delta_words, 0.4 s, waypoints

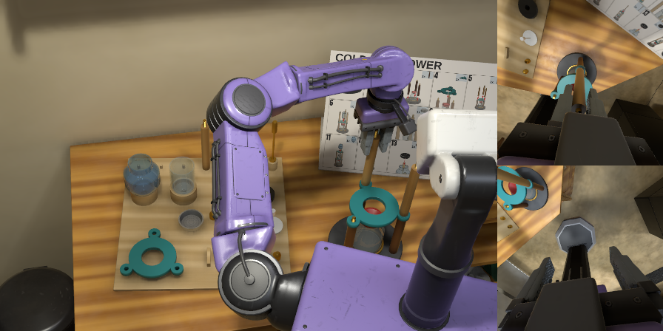R 444 969 778, 0 100 0, 96 0 -28, 94. L 284 1099 1059, 0 100 0, 97 0 24, 27. Base. Camera 1377, 2 74 67, 100 -2 0

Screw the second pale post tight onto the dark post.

R right 0 tipaway 0 L left 1 near 1 ccw 56 close 14 B500500500
